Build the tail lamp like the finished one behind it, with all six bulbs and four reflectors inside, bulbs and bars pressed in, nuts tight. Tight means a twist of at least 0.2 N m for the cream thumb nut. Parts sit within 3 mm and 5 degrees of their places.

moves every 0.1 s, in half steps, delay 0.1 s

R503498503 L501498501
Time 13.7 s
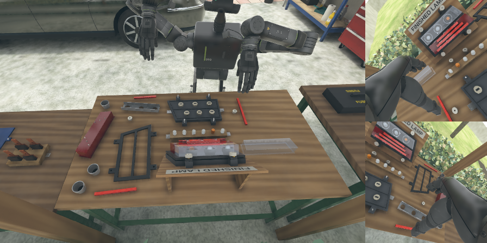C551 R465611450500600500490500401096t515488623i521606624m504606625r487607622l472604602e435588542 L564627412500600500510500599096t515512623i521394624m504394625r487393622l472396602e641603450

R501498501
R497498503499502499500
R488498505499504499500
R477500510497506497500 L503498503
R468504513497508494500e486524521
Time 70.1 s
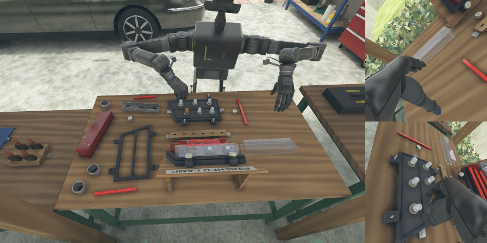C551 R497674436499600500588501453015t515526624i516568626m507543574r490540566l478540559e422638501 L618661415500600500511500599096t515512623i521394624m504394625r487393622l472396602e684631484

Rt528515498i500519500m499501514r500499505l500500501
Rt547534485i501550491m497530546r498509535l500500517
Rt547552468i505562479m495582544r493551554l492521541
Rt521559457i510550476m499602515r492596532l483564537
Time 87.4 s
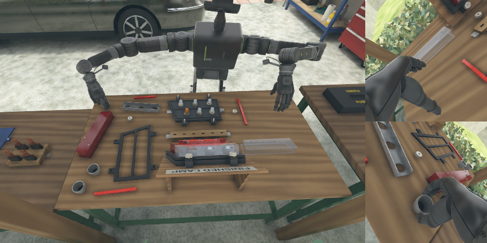C551 R383687440500600500553500415044t515518625i524576626m506577625r490540565l478539559e418640516 L618661415500600500511500599096t515512623i521394624m504394625r487393622l472396602e684632484

Rt501514497l501501497
R501494501t501515497i500493499m500493498r500500497
R501488501r500500497l501501498
R508472500i499492499l500500498
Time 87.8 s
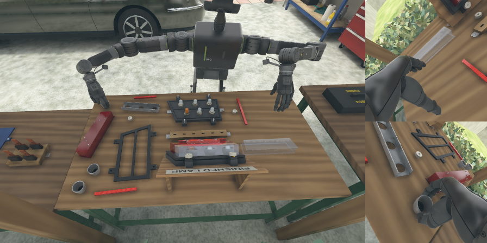C551 R383687440500600500553500415041t515519624i524575625m507575625r490540562l479540556e418640516 L618661415500600500511500599096t515512623i521394624m504394625r487393622l472396602e684632484

R518454499r500500497l500500498
R540440496r500501497l500500498
R570434491
R600438485r500501498l500501498
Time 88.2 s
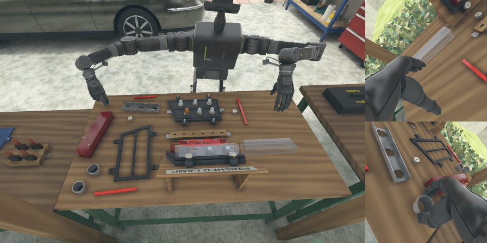C551 R388679439500600500553500415041t515519624i524575625m507575625r490541558l479540553e417638520 L618661415500600500511500599096t515512623i521394624m504394625r487393622l472396602e684632484

R620448483
R628460483r499501498
R633468482
R634476481
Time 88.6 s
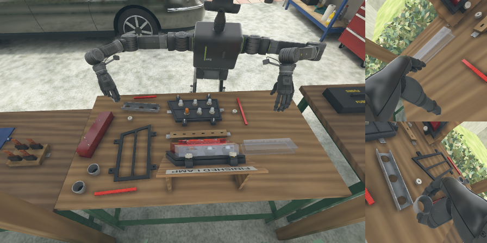C551 R411669435499600500553500415041t515519624i524575625m507575625r490542556l478541552e417637526 L618661415500600500511500599096t515512623i521394624m504394625r487393622l472396602e684632484

R634482481
R634486481
R634488481e500492473
R635490479e502488463
